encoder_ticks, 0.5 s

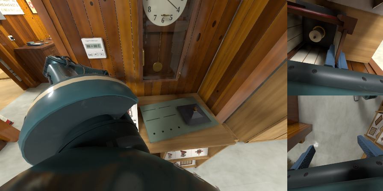R joints 94 5 75 113 81 102 61, 229 -542 1137, 0 0 -100, 0 100 0, 110. L joints 87 107 -125 66 -73 56 -163, 138 728 879, 0 1 -100, -89 45 1, 4. Torso joints 480. Base. Head 59 41. Camera 73 72 1416, 39 64 -66, 86 -52 0
3117,2107,2906,3330,2966,3203,2738,110,3038,3263,631,2804,1222,2688,196,4,480,0,0,2048,2718,2518

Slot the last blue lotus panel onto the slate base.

3117,2107,2905,3331,2966,3203,2738,110,3042,3253,607,2795,1238,2674,190,28,480,0,0,2048,2717,2518
